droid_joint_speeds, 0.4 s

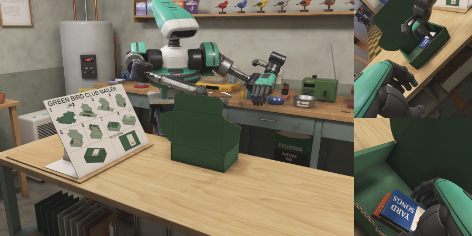R joints 93 2 -103 57 56 -73 90, 647 10 56, 0 0 -100, 91 -42 0, 68, tips 15 5 124, 21 88 126, 4 88 125, -12 89 122, -27 87 110. L joints 45 52 -10 95 84 -90 -33, 524 313 199, 4 -5 -100, -61 79 -7, 36, tips 15 -21 124, 21 -72 125, 4 -73 126, -12 -73 121, -28 -75 110. Torso joints 249. Base. Camera 1829 -293 522, -95 17 -28, 17 99 0

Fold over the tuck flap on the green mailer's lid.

[0.34, 0.57, 0.04, 1.01, -0.04, -0.18, 0.36, 0.29, 0.000, 0.000, 0.000, 0.000, 0.000, 0.000, 0.000, 0.000, 0.000, 0.000, 0.000, 0.000, 0.000, 0.000, 0.000, 0.00, 0.00, 0.00, 0.00, 0.00, 0.00, 0.00, 0.62, 0.000, 0.000, 0.000, 0.000, 0.000, 0.000, 0.000, 0.000, 0.000, 0.000, 0.000, 0.000, 0.000, 0.000, 0.000, 0.000, 0.000, 0.000, 0.000]
